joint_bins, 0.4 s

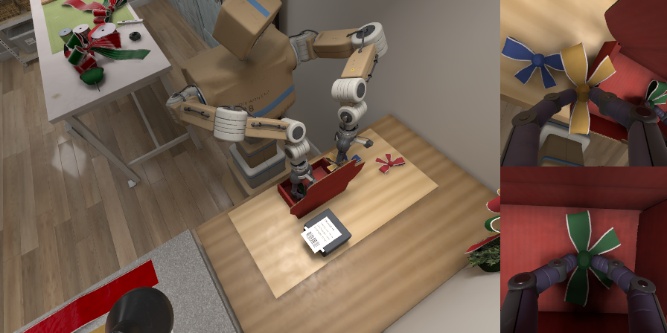R joints 115 -12 -123 81 -57 10 -85, 465 -26 918, 31 0 -95, -1 -100 0, 15, tips 0 -15 146, 0 16 147. L joints 119 14 -111 88 -71 21 -75, 458 142 998, 13 -6 -99, 50 -86 12, 12, tips 0 13 146, 0 -15 146. Torso joints 481. Base. Camera 761 -332 1827, -49 18 -85, 51 85 -12

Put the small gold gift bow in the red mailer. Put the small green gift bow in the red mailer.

128 128 128 128 128 128 128 61 128 120 128 128 137 128 128 128 128 128 128 128 128 1 128 128 128 128 128 128 128 128 128 128
